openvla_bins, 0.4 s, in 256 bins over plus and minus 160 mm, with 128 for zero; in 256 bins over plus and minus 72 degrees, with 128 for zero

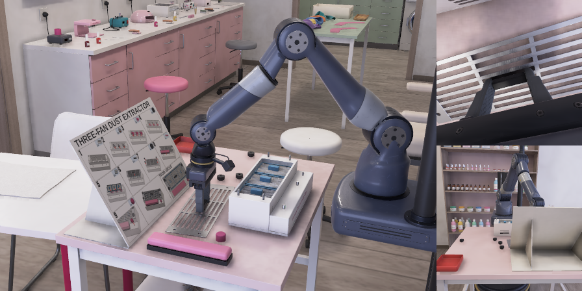R -44 164 1543, -1 93 36, -26 34 -90, 49. Base. Camera 718, 2 -94 -35

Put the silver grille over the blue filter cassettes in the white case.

132 88 113 128 128 128 92 128 128 128
